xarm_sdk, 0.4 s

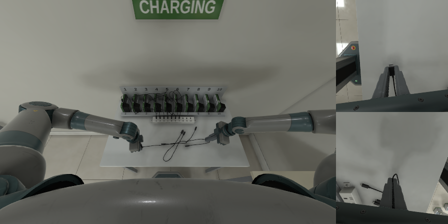R 402 -273 51, 6 34 -94, -98 18 1, 2. L 352 186 47, 0 -1 -100, 99 16 -1, 15. Base. Head 0 56. Camera 126 -1 804, 56 0 -83, 0 -100 0
right.set_servo_cartesian([401.9, -273.1, 51.0, 179.7, 20.2, -100.3])
right.set_gripper_position(14)
left.set_servo_cartesian([352.2, 185.9, 46.6, -179.7, 0.3, 99.2])
left.set_gripper_position(99)
base.move(0.0, 0.0, 0.0)
head.move(-0.1, 56.0)

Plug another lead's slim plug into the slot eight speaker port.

right.set_servo_cartesian([402.0, -273.4, 50.9, 179.7, 20.2, -100.3])
right.set_gripper_position(0)
left.set_servo_cartesian([353.5, 197.7, 46.9, -179.7, 0.3, 98.7])
left.set_gripper_position(53)
